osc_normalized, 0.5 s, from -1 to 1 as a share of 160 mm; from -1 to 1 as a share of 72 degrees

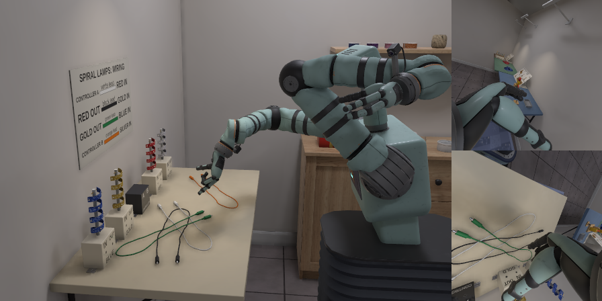R 596 -80 165, 81 -19 -55, -20 80 -57, 60, tips 13 -11 103, 13 87 104, 5 36 63. L 219 380 507, 95 -5 -30, -4 -100 4, 81, tips 13 10 103, 18 -89 104, 3 -89 105. Base. Camera 359 1229 659, 11 -95 -28, -99 -11 0

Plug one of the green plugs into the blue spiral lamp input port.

[-0.174, -0.147, -0.254, -0.045, 0.193, -0.701, -0.49, 0.000, 0.000, 0.000, 0.000, 0.000, 0.000, 0.000, 0.000, 0.000, 0.000, 0.005, -0.001, 0.000, 0.000, 0.000, -1.00, 0.000, 0.000, 0.000, 0.000, 0.000, 0.000, 0.000, 0.000, 0.000, 0.000, 0.000, 0.000]
